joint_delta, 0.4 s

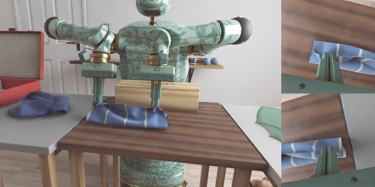R joints 122 33 -105 103 -121 90 -135, 591 -133 84, 26 0 -97, 0 -100 0, 2. L joints 119 22 -101 96 113 -93 102, 592 65 82, 24 -1 -97, -1 -100 1, 1. Torso joints 152. Base. Camera 1188 120 272, -95 -17 -26, -18 98 2

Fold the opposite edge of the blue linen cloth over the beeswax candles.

R479521490578485499559498 L490517480582491514559499 B500500500
